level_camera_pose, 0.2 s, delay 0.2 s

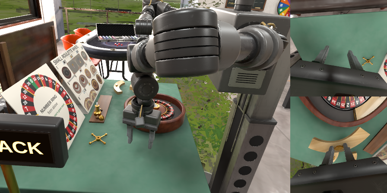R 4 436 1081, -1 100 0, -76 0 -66, 31. L 12 439 540, 0 100 0, -95 0 30, 60. Base. Camera 557, 3 45 89, 100 -6 0
R501609520499600500424500434031 L503610385500600500405500530060 B500500500

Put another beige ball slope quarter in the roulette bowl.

R516608500500600500401500485000
